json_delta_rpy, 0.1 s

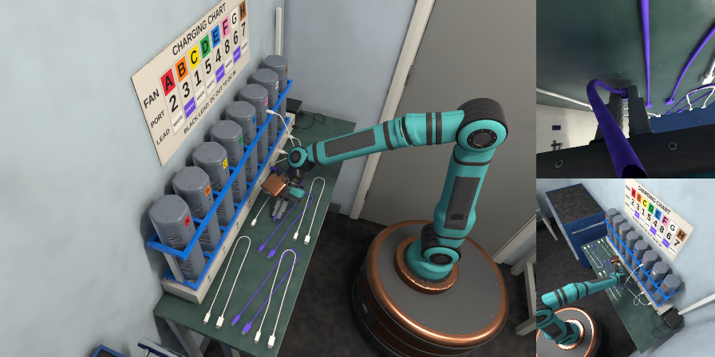R 644 301 799, 5 71 -70, -100 7 0, 8. Camera 308 947 1833, 33 -57 -75, -87 -50 0

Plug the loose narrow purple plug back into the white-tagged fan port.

{"arm": {"grip": 0.00}}
